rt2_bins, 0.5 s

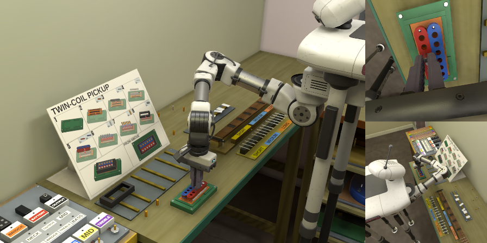R 439 389 67, 0 0 -100, 100 0 0, 7. Base. Camera -175 1440 910, 48 -75 -45, -83 -55 3

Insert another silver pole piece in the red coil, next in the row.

0 128 127 117 128 128 128 244 128 128 128
